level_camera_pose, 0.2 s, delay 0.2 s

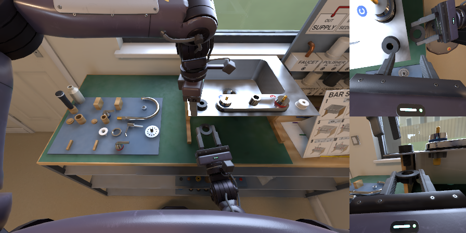R 113 472 291, -17 -19 97, 98 0 17, 46. L 69 376 328, 14 99 -3, -24 0 -97, 54. Base. Head 0 53. Camera 646, 0 80 60, 100 0 0
R528618323483481597598500517046 L517594332514599497476500403054 B500500500 E500500

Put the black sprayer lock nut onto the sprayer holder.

R528618323483481597598500517036 L520594336517599501506500400054
